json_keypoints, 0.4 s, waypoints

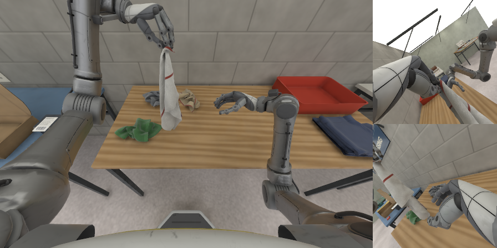R 555 -149 255, -18 89 -42, 98 20 0, 41, tips 14 23 134, 25 80 135, 7 79 135, -11 79 131. L 610 62 482, -12 -56 -82, 17 80 -57, 0, tips 16 -38 135, 25 -53 135, 9 -54 137, -12 -51 131. Base. Head 0 49. Camera 134 -1 623, 66 0 -75, 0 -100 0
{"right": {"points": [576.6, -255.5, 304.5, 525.0, -154.6, 254.7, 584.4, -142.6, 254.5], "thumb": [14.0, 22.7, 134.1], "index": [24.5, 79.7, 135.1], "middle": [6.5, 79.3, 135.3], "ring": [-11.3, 79.1, 131.1]}, "left": {"points": [624.6, 129.7, 580.1, 611.8, 70.3, 476.1, 608.4, 54.3, 487.6], "thumb": [16.4, -38.2, 135.2], "index": [24.7, -53.1, 135.4], "middle": [9.2, -54.4, 136.7], "ring": [-11.7, -51.1, 131.0]}, "base": [0.0, 0.0, 0.000], "head": [0.001, 0.848]}

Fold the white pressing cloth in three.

{"right": {"points": [606.4, -213.3, 314.5, 544.4, -117.7, 267.7, 596.4, -100.0, 267.3], "thumb": [14.3, 23.8, 134.8], "index": [24.6, 76.6, 134.9], "middle": [6.5, 77.3, 135.3], "ring": [-11.3, 78.3, 130.8]}, "left": {"points": [622.7, 134.3, 579.8, 602.0, 77.1, 475.8, 596.5, 61.7, 487.3], "thumb": [21.4, -77.1, 117.0], "index": [19.5, -32.4, 125.5], "middle": [5.4, -41.1, 129.6], "ring": [-11.7, -51.8, 131.0]}, "base": [0.0, 0.1, 0.000]}
